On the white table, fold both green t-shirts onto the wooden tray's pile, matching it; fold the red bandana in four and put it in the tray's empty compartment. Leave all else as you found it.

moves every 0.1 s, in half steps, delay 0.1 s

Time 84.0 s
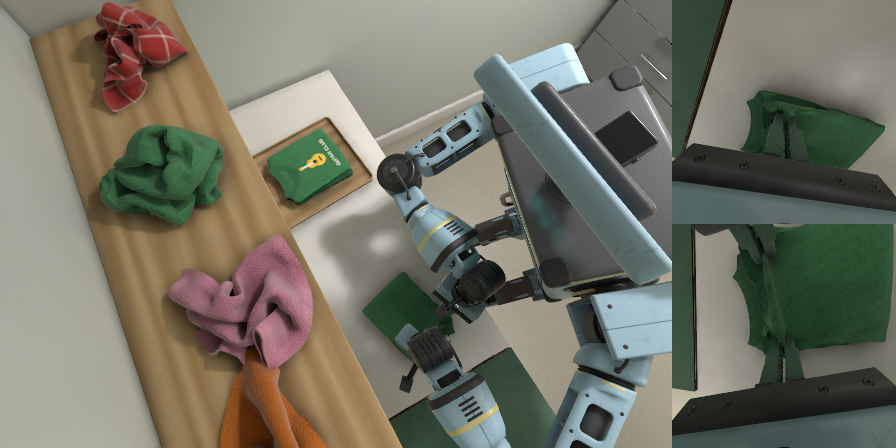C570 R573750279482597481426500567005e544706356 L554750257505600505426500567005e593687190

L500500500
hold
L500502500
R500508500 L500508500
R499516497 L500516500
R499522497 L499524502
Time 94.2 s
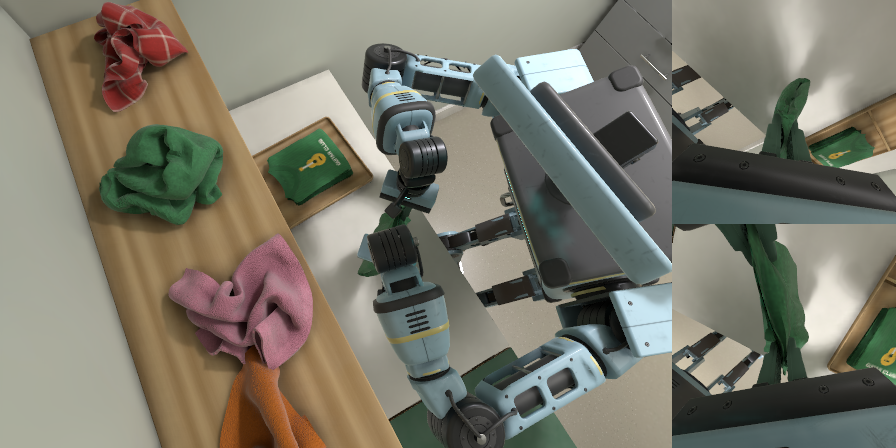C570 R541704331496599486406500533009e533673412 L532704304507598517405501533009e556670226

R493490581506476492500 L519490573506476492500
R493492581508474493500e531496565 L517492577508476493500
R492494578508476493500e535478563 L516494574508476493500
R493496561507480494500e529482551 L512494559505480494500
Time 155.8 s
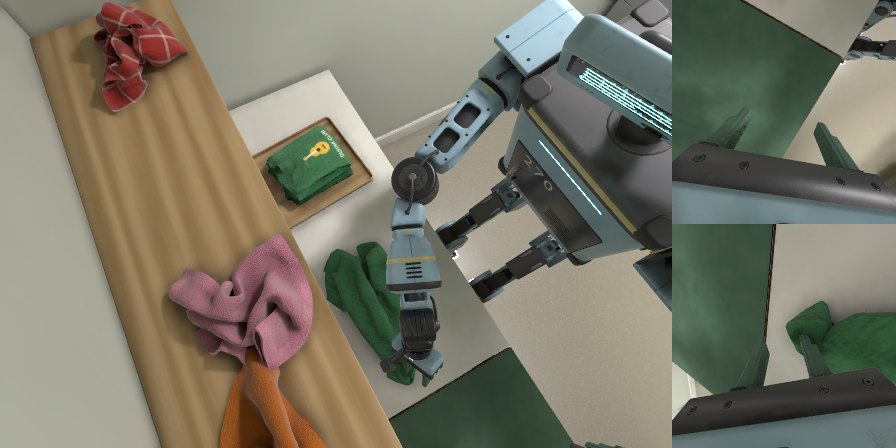C570 R555750241513587452429542557044e549685342 L607687205500600500577500564082e681652203

R500418513505492504500 L488500512
R497416525506490507500e462442515 L483500517
R491422538507484508500 L478502523500502500500e478494496
R484430552508482511500 L475504526
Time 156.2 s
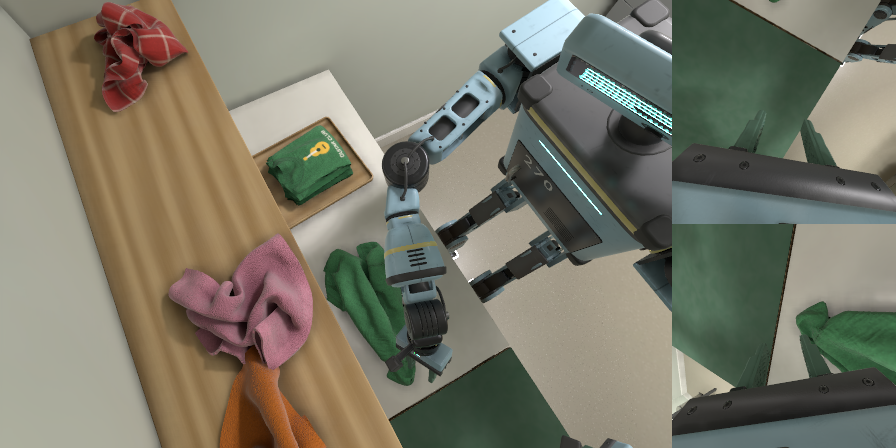C570 R554733244512589456424537553044e542675344 L604687207500600500577500564050e678652202

R479438563510480511500 L474504527500502500500
R477446569510478511500 L474508527500504500500
R473452571510478511500 L474508527500504500500
R471458575510476511500 L475508530500504500500
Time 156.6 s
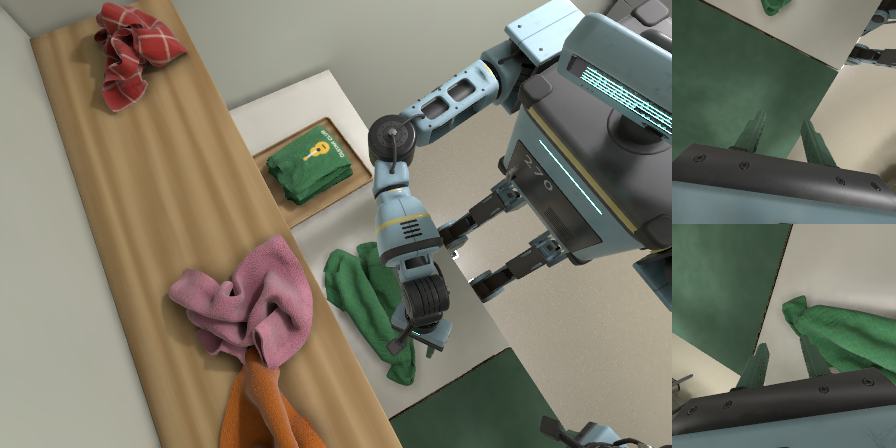C570 R550720258510593463414526543044e533665353 L598688213500600500578500562050e673651202

R468462578508476511500 L474508532
R467466580508476511500 L472508531500504500500
R466468581510474511500 L470508530
R466472581511472510500 L469508532502504501500
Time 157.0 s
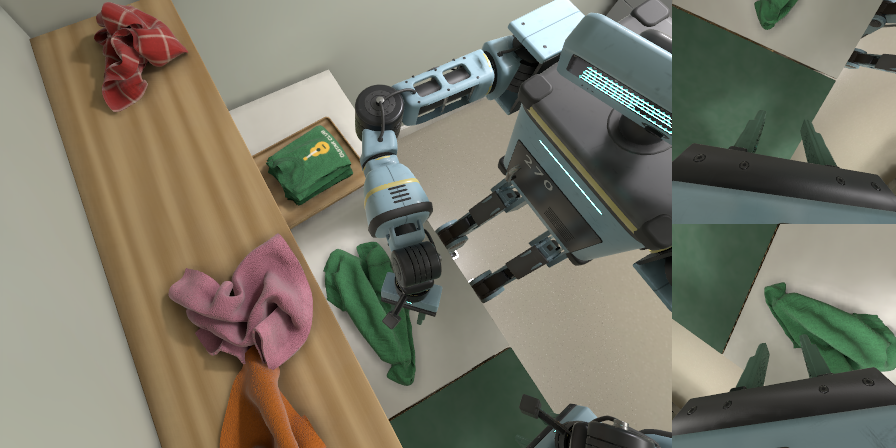C570 R543711275508595471406516529044e526658365 L592689220500600500580500560050e666652201

R464478580511472510500 L469510534502504501500
R464482580510470511500 L468510536500506500500
R462484581510468511500 L464510538
R461486583509468509500 L461510541500504500500e449498505
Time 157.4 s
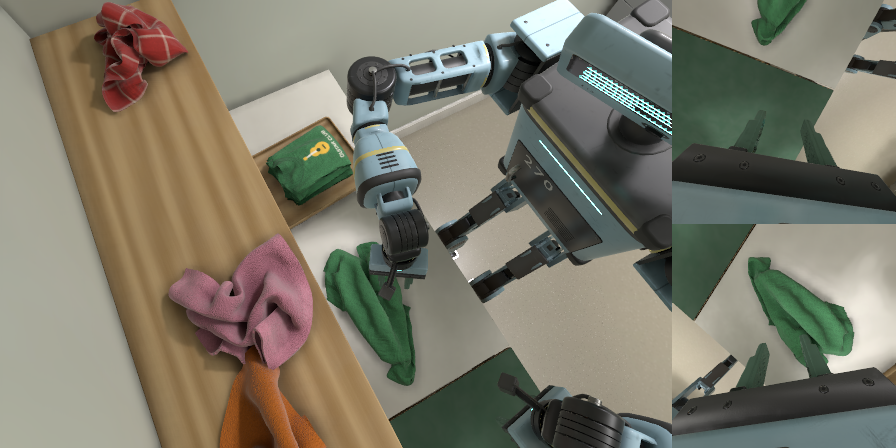C570 R536707292505598479401507508044e522653378 L585692227500600500582500557050e657654201

R462486581510468507500e492482565 L458510542500504500500
R462488581510468507500e495482562 L457508544500504500500
R462488581510468507500e499486564 L455510545500504500500
R461494583509468504500e501492564 L454514547500504500500
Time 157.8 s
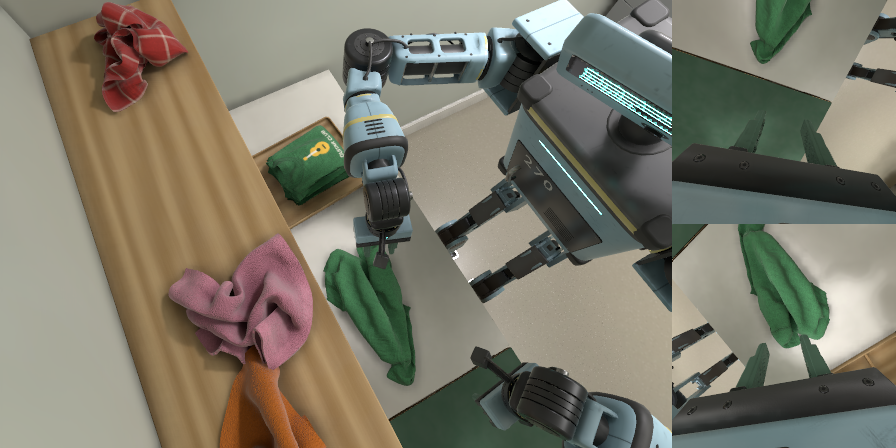C570 R528704310504599487401502485044e520649392 L576694237500600500583500555050e645653203

R459492582509468504500 L450512550502504501500
R461494583509468504500 L450512550502504501500
R461494583508468506500 L448512549500504500500
R461496583508470506500 L448512550500504500500
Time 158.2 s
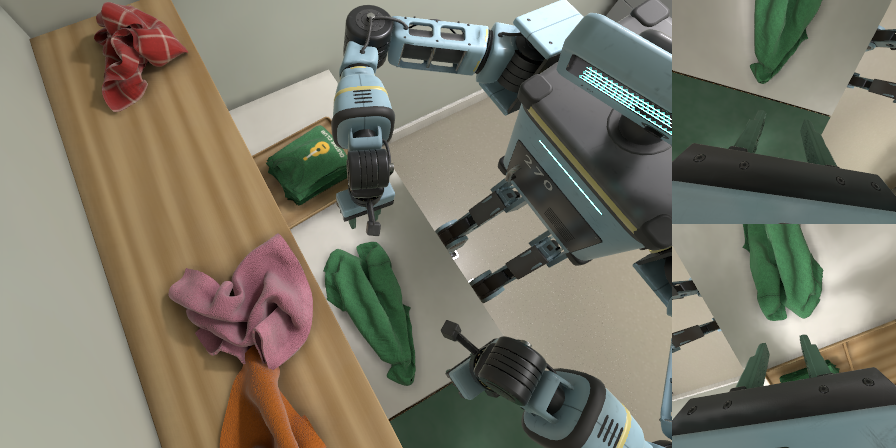C570 R519702328503600494408500462044e521648406 L566696247500600500585499552050e632655207

R461496579509470504500 L448512550499504502500
R468498563507476503500 L459510540499504502500
R478500543505484503500 L472508527
R490500522 L486504511
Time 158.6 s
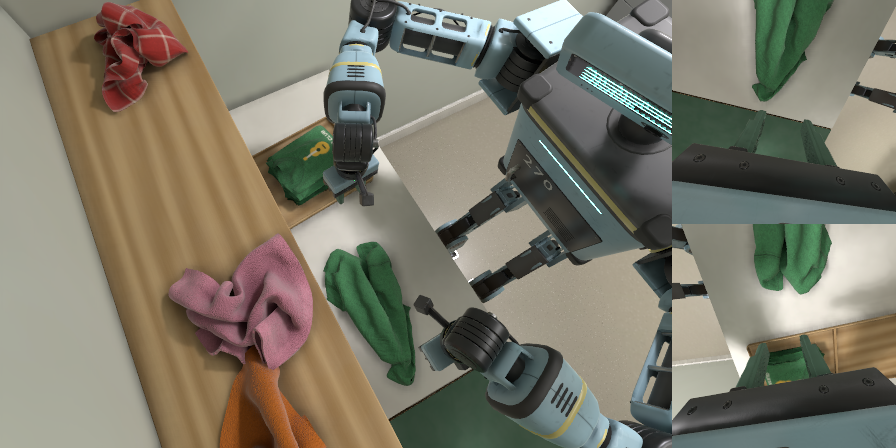C570 R512701343500600500417500444044e524648419 L556699257500600500587500550050e620656214

hold
R501500498500500500500 L500500500
R501500498
L499500502500502500540
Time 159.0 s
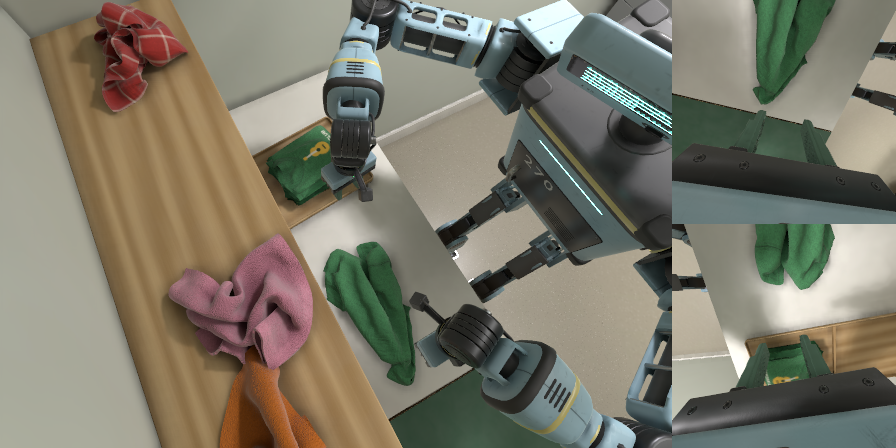C570 R511701345500600500418500443044e524648421 L555699257500600500587500550050e618656215

L497502505500508500540
L495502511500518500540
L492504516500526500540
L489504519500532500529
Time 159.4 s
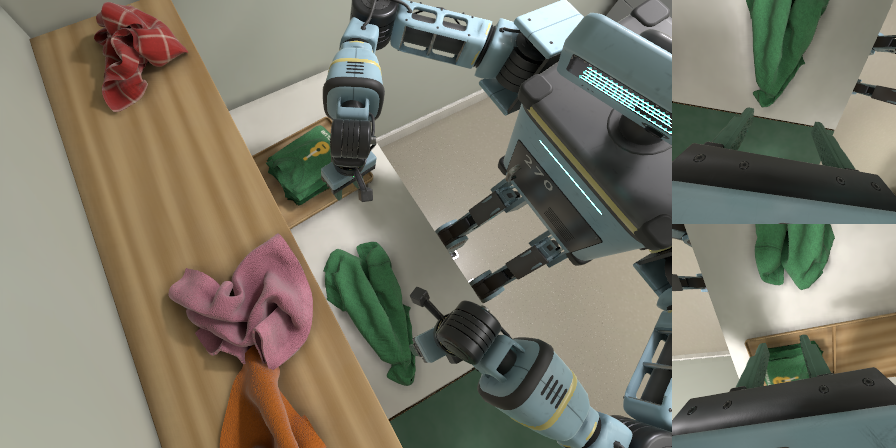C570 R511701345500600500418500443044e524648421 L554699259500600500591500542088e617657215

L487506523500534500500
L487506523500534500500
L490506522500534500500
L488506521500534500500
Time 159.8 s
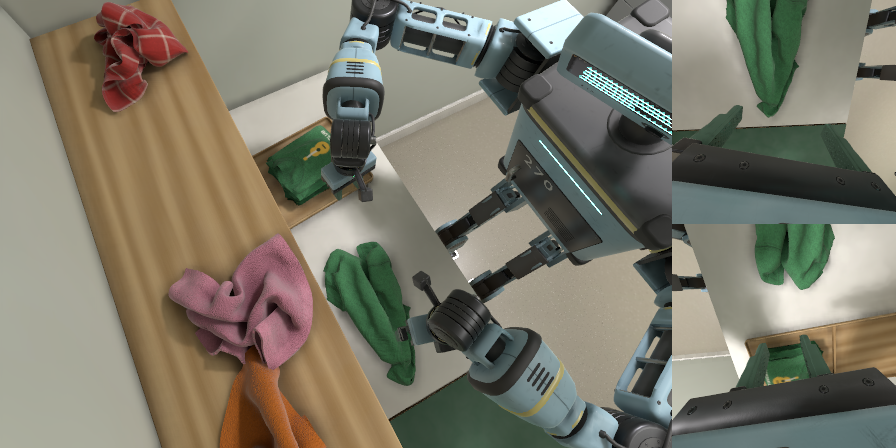C570 R511701345500600500418500443044e524648421 L551701264500600500598500518110e613657218

L488506521502534501500
L487504523502534501500
L487504523500532500500
L487506523499532502500
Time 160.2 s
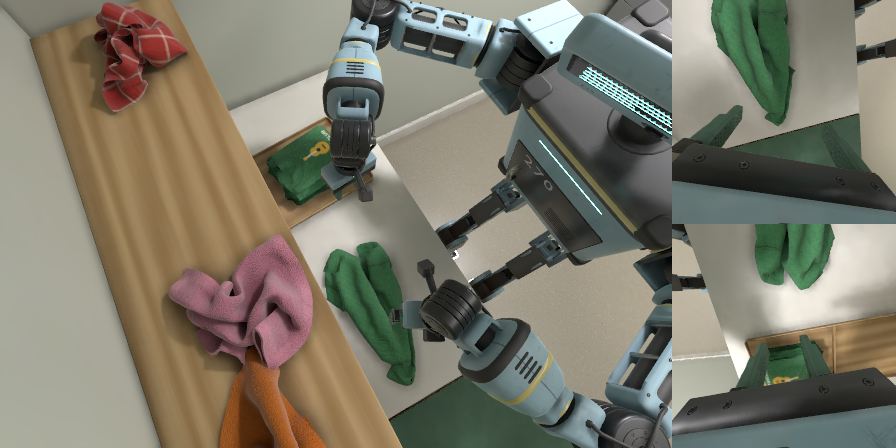C570 R511701345500600500418500443044e524648421 L549702269500600500600500492110e609658221

L488506521499534502500
L490504522500534500500
L490504522500534500500
L488504521500534500500
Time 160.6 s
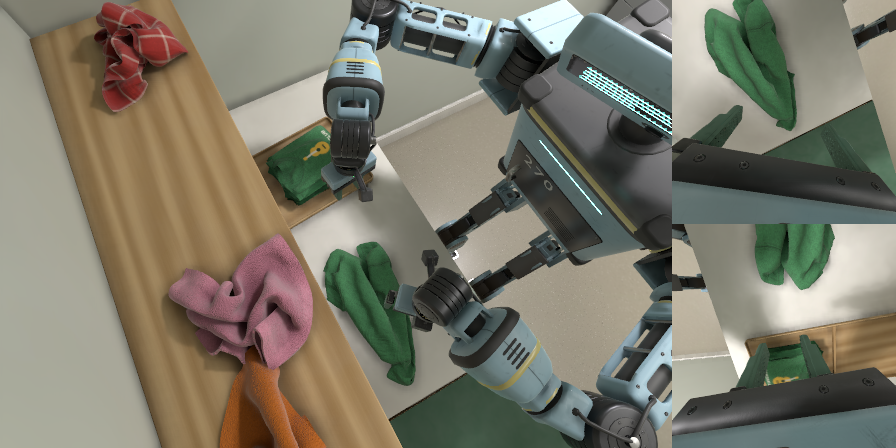C570 R511701345500600500418500443044e524648421 L546703273500600500595500468110e606658224

L488506521500532500500
L487506523500534500500
L487506523500534500500
L490506522500534500500
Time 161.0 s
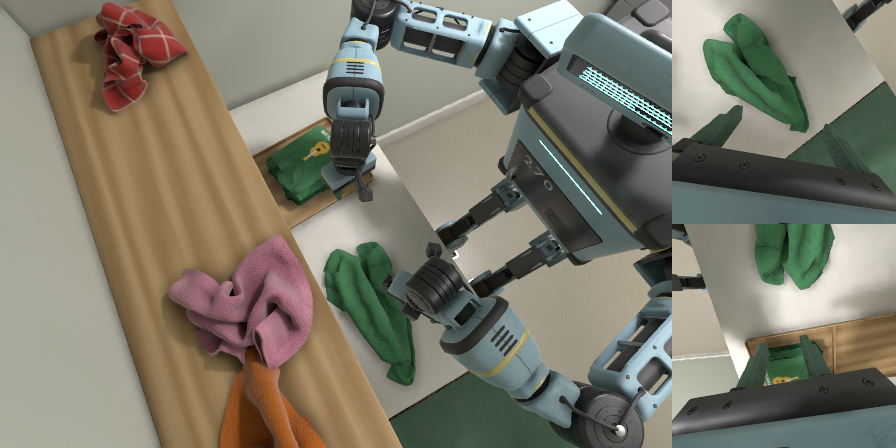C570 R511701345500600500418500443044e524648421 L544704278501600500583499445110e602658228

L490504522502534501500
L488504521502534501500
L488506521499532502500
L487506523499532502500
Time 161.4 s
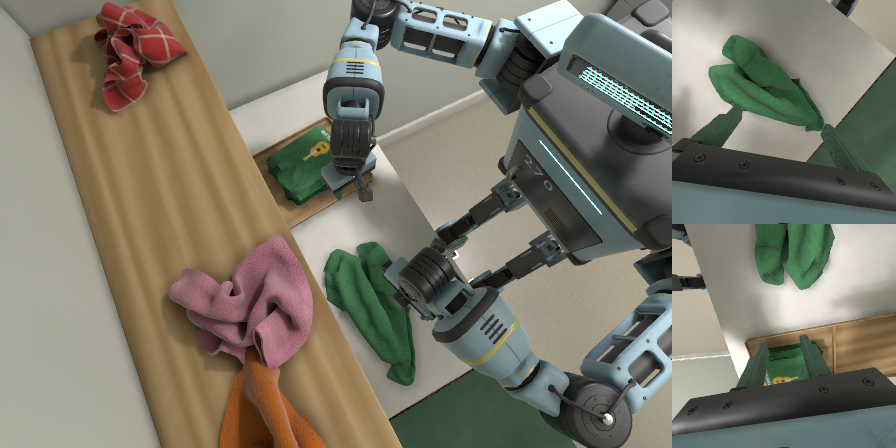C570 R511701345500600500418500443044e524648421 L541705282501600500567500426110e599658232

L487504523500534500500
L488504521500534500500
L491504518500526500500
L495504511500516500500
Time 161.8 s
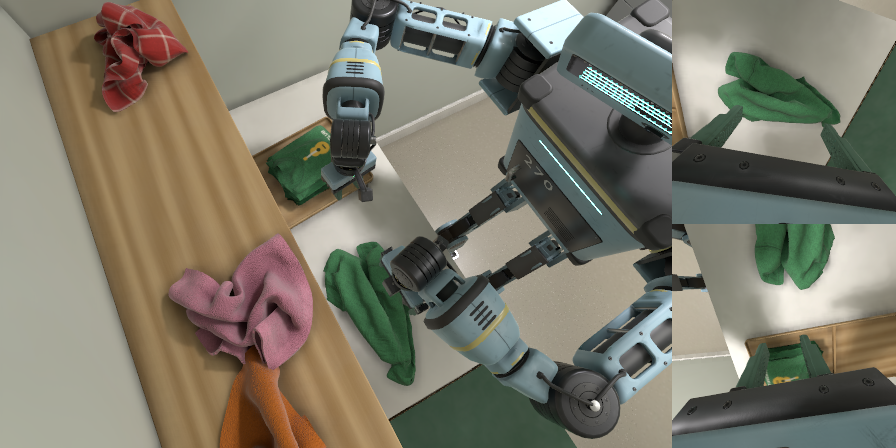C570 R511701345500600500418500443044e524648421 L539706287501600500547499412110e596658236

L497502505500508500500
hold
hold
hold
R504504495500500500517 L503504484500492500460
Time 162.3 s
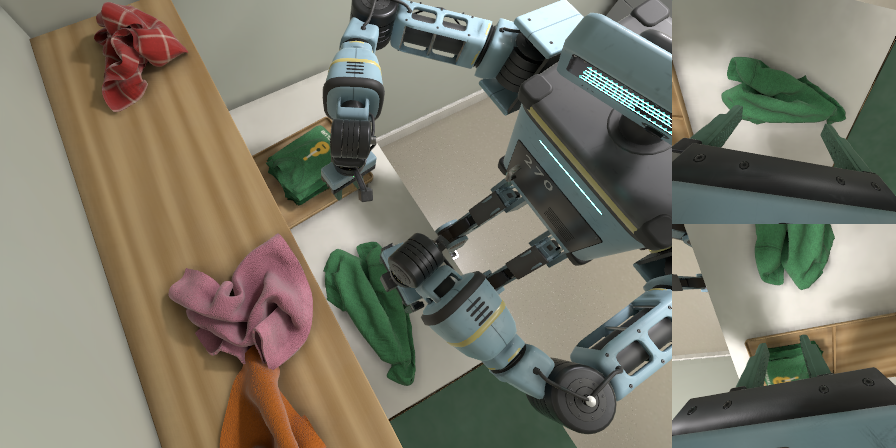C570 R511701345500600500418500443044e524648421 L538706288501600500542499409110e595658237

R509510491500502500500 L509506467500482500460
R513516486500504500500 L513510453500472500460
R517518483e496500485 L517514446500468500473
R517520482500504500500 L516516443500466500500
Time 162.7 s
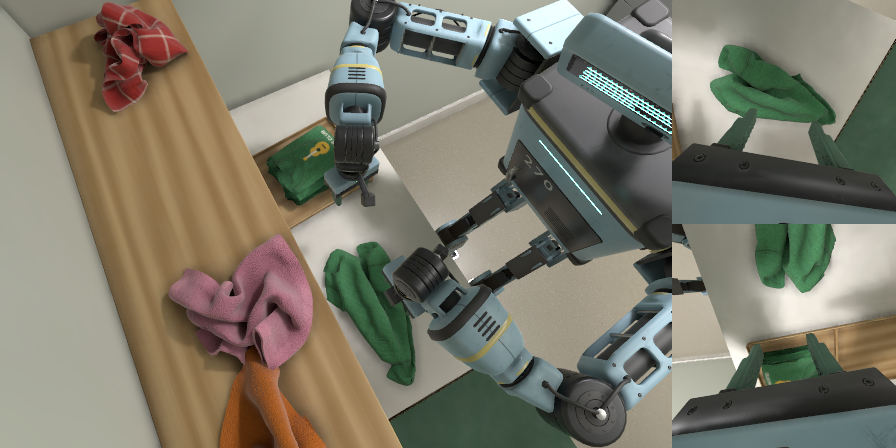C570 R513704343500600500417500444061e524649419 L540708281500600500555500417066e598659233

R517520482499504502500 L515518445500464500500
R517524482499504502500 L515518450500464500500
R517524483500504500500 L514520451500466500500
R517524483 L513520453500466500500
